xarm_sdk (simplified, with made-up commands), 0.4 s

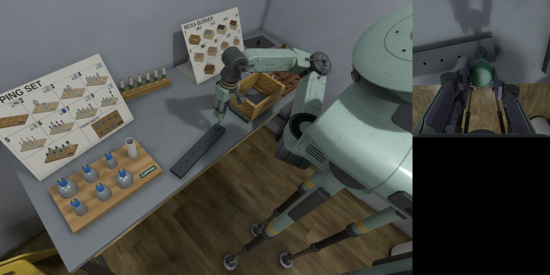R 546 8 953, 0 0 -100, -3 -100 0, 30. Base. Camera 177 559 1610, 38 -49 -79, -69 -71 11
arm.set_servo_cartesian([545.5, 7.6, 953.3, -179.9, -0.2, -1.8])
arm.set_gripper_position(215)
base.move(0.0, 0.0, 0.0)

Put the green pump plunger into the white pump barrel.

arm.set_servo_cartesian([545.4, 7.7, 953.4, -180.0, -0.2, -1.7])
arm.set_gripper_position(158)
